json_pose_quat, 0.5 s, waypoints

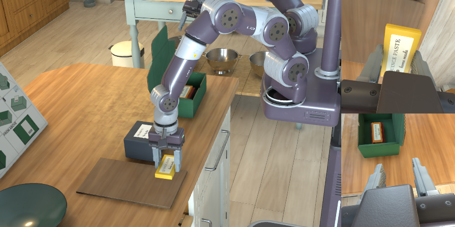R 521 -297 199, 11 82 -56, 98 1 20, 50. L 355 467 83, 1 1 -100, -100 -4 -1, 51. Base. Camera -78 1601 983, 30 -81 -51, -95 -31 -5
{"right": {"position": [0.521, -0.297, 0.199], "rotation": [0.265, -0.588, -0.658, -0.389], "gripper": 0.050}, "left": {"position": [0.355, 0.467, 0.083], "rotation": [0.007, -0.722, 0.691, 0.001], "gripper": 0.051}, "base": [0.000, 0.000, 0.000]}

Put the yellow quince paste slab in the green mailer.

{"right": {"position": [0.521, -0.298, 0.198], "rotation": [0.266, -0.588, -0.657, -0.389]}, "left": {"position": [0.392, 0.346, 0.119], "rotation": [0.004, -0.722, 0.692, 0.001], "gripper": 0.048}}
